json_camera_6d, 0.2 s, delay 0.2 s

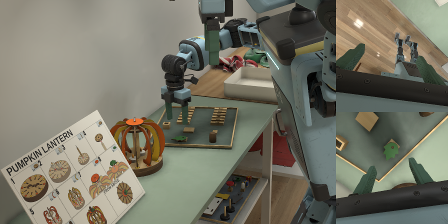R 35 25 1896, 6 93 36, 70 22 -68, 70. L 95 -131 1102, 4 93 36, 0 -36 93, 110. Base. Camera 812, -5 -93 -36
{"right": {"position": [0.035, 0.025, 1.896], "rotation": [0.712, -0.294, 0.638, 0.700, 0.216, -0.681], "gripper": 0.070}, "left": {"position": [0.095, -0.131, 1.102], "rotation": [-0.999, 0.042, 0.015, -0.002, -0.361, 0.932], "gripper": 0.110}, "base": [0.000, 0.000, 0.000]}

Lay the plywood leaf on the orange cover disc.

{"right": {"position": [0.039, 0.045, 1.912], "rotation": [0.759, -0.277, 0.589, 0.648, 0.236, -0.724], "gripper": 0.070}, "left": {"position": [0.095, -0.131, 1.102], "rotation": [-0.999, 0.042, 0.015, -0.002, -0.361, 0.933], "gripper": 0.110}, "base": [0.000, 0.000, 0.000]}
